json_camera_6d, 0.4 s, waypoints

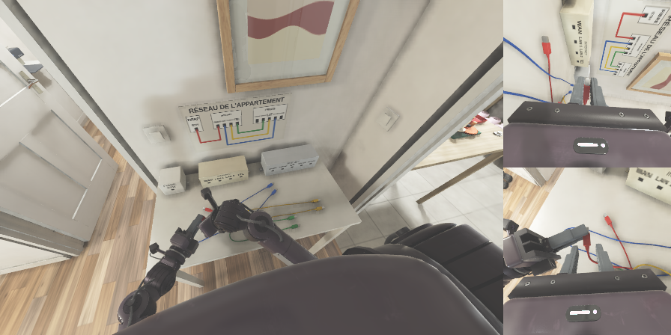R -155 193 605, -49 32 81, 63 -52 58, 31. L -196 196 636, 34 -64 69, 4 -73 -69, 11. Base. Head -18 51. Camera 740, 0 -63 -78
{"right": {"position": [-0.155, 0.193, 0.605], "rotation": [-0.606, -0.794, -0.050, 0.631, -0.517, 0.579], "gripper": 0.031}, "left": {"position": [-0.196, 0.196, 0.636], "rotation": [-0.940, -0.258, 0.223, 0.037, -0.727, -0.685], "gripper": 0.011}, "base": [0.000, 0.000, 0.000], "head": [-0.315, 0.890]}

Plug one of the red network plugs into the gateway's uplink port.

{"right": {"position": [-0.167, 0.200, 0.623], "rotation": [-0.606, -0.794, -0.050, 0.631, -0.517, 0.579], "gripper": 0.031}, "left": {"position": [-0.196, 0.196, 0.636], "rotation": [-0.940, -0.258, 0.223, 0.037, -0.727, -0.685], "gripper": 0.000}, "base": [0.000, 0.000, 0.000], "head": [-0.315, 0.890]}
